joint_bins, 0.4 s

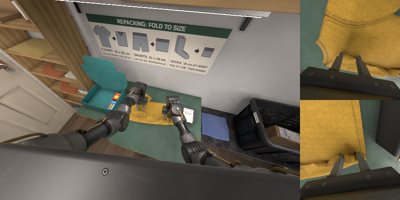R joints 18 -8 -19 79 8 -106 19, 483 -100 31, -13 1 -99, -11 -99 0, 40. L joints 37 -9 -4 47 -14 -105 18, 544 131 32, -34 3 -94, -10 -99 0, 40. Torso joints 882. Base. Head 6 54. Camera 123 7 768, 58 6 -81, 10 -99 0

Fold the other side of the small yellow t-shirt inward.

128 132 123 129 128 146 131 92 124 130 124 144 126 138 129 92 128 128 128 128 128 128
